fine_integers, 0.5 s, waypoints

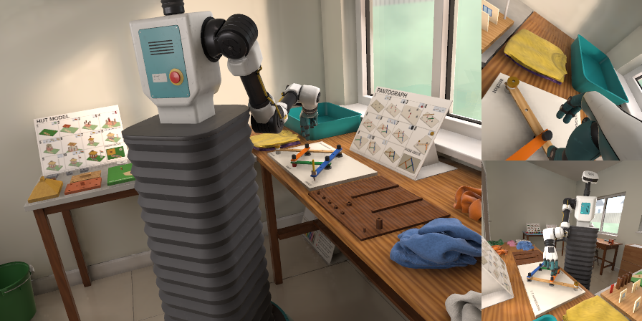R 579 -176 106, 0 0 -100, 91 41 0, 45, tips 15 17 124, 24 77 125, 6 77 125, -10 41 64, -22 40 58. Base. Camera -1050 -717 634, 83 45 -34, 43 -89 -12
57919,-17640,10570,17051,26370,1,4489,1527,1700,12427,2405,7689,12484,637,7690,12485,-1022,4084,6408,-2194,3976,5775,0,0,0

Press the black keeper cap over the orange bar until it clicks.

51475,-24816,14276,18120,25666,-13,4581,1537,1631,12427,2402,7722,12480,633,7722,12481,-1023,4063,6479,-2089,3964,5902,0,0,0
